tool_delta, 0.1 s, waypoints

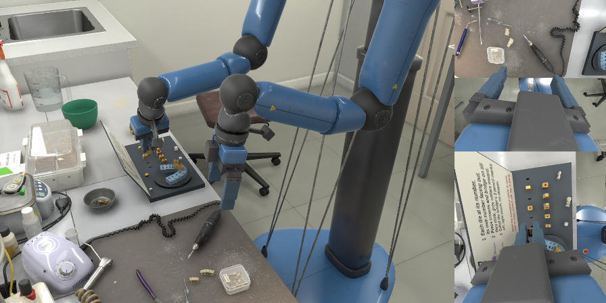R -233 627 1032, -21 91 36, 87 0 50, 14. L -17 552 725, -17 98 -5, -27 0 96, 94. Base. Camera 716, 0 53 85, 100 1 0

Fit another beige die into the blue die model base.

R487508485518501459496 L500500500500500499500 B500500500
